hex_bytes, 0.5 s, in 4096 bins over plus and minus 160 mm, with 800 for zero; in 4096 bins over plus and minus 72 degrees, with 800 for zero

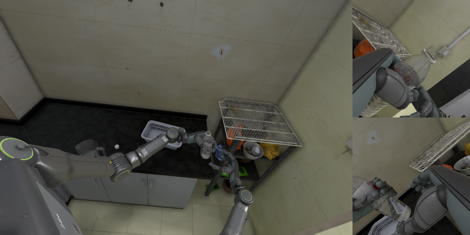R 319 784 529, -69 23 68, 68 -12 73, 94, tips 18 0 148, 25 112 149, 5 112 149, -15 113 145, -32 110 129. L 286 709 544, 73 13 -67, -68 8 -73, 4, tips 15 -35 146, 24 -60 148, 5 -53 146, -14 -64 143, -33 -81 129. Camera 1038, 7 68 73, 99 -10 0

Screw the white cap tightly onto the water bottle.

8008008008008008002BE800800800800800800800800800800800800800800800800800800800800800FFF800800800800800800800800800800800800800800800
